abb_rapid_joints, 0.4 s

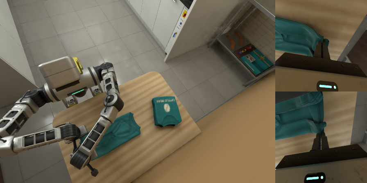R joints 123 33 -102 115 -61 85 -103, 348 -91 899, -1 0 -100, 0 -100 0, 5. L joints 115 -11 -106 51 -57 91 59, 474 -90 898, -3 0 -100, 0 -100 0, 3. Torso joints 229. Base. Camera 534 67 1768, -30 30 -91, 49 86 12
T_ROB_R: MoveAbsJ [123.5,33.1,-102.1,114.6,-61.3,85.3,-102.7], vmax, fine, tool0;
T_ROB_R: g_MoveTo 4.9;
T_ROB_L: MoveAbsJ [114.5,-11.0,-106.5,51.1,-56.9,90.6,58.7], vmax, fine, tool0;
T_ROB_L: g_MoveTo 2.8;
Set_torso [228.5];
Set_base [0.0,0.0,0.0];

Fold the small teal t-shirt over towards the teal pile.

T_ROB_R: MoveAbsJ [124.0,31.7,-101.4,113.5,-60.8,85.8,-102.3], vmax, fine, tool0;
T_ROB_R: g_MoveTo 3.0;
T_ROB_L: MoveAbsJ [115.0,-10.4,-106.3,51.0,-56.6,91.8,58.1], vmax, fine, tool0;
T_ROB_L: g_MoveTo 0.0;
Set_base [-0.1,0.0,0.0];
